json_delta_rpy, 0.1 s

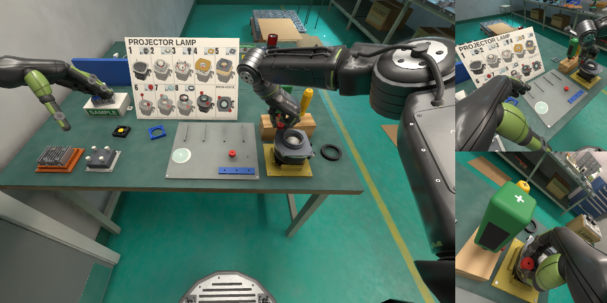R 562 -175 120, 0 -1 -100, -7 -100 1, 18, tips 14 31 124, 24 64 125, 7 63 125, -10 40 59, -21 40 53. L 440 293 287, -21 -54 -82, -93 36 1, 96, tips 15 12 123, 21 -106 124, 4 -106 125, -13 -107 122, -28 -104 102. Base. Head -1 51. Camera 100 1 554, 63 -1 -78, -2 -100 0

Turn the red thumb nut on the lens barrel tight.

{"right": {"position": {"x": 0.4, "y": 0.7, "z": -0.3}, "rotation": {"roll": 0.0, "pitch": 0.0, "yaw": -10.4}, "grip": 0.03}}
